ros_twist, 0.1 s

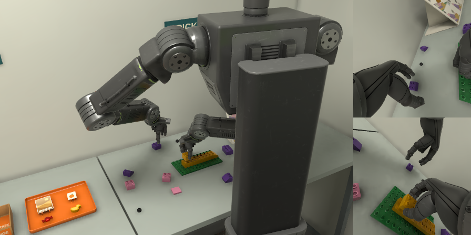R 337 116 55, 0 0 -100, 98 21 0, 26, tips 12 19 104, 20 57 105, 6 58 105, -8 35 47, -18 35 43. L 443 199 92, 0 -1 -100, -87 48 0, 54, tips 12 -6 105, 20 -72 106, 5 -73 105, -8 -34 56, -18 -33 50. Base. Camera -761 405 817, 86 -20 -46, -24 -97 -3

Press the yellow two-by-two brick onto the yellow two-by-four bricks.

right_twist: {linear: {x: -0.010, y: 0.012, z: -0.021}, angular: {x: -0.02, y: -0.02, z: -0.02}}
right_gripper: {position: 0.011}
right_thumb: {thumb_x: 0.000, thumb_y: 0.000, thumb_z: 0.000}
right_index: {index_x: 0.000, index_y: 0.000, index_z: 0.000}
right_middle: {middle_x: 0.000, middle_y: 0.000, middle_z: 0.000}
right_ring: {ring_x: 0.000, ring_y: 0.000, ring_z: 0.000}
right_little: {little_x: 0.000, little_y: 0.000, little_z: 0.000}
left_twist: {linear: {x: 0.000, y: 0.000, z: 0.000}, angular: {x: 0.00, y: 0.00, z: 0.00}}
left_gripper: {position: 0.054}
left_thumb: {thumb_x: 0.000, thumb_y: 0.000, thumb_z: 0.000}
left_index: {index_x: 0.000, index_y: 0.000, index_z: 0.000}
left_middle: {middle_x: 0.000, middle_y: 0.000, middle_z: 0.000}
left_ring: {ring_x: 0.000, ring_y: 0.000, ring_z: 0.000}
left_little: {little_x: 0.000, little_y: 0.000, little_z: 0.000}
cmd_vel: {linear: {x: 0.000, y: 0.000}, angular: {z: 0.00}}
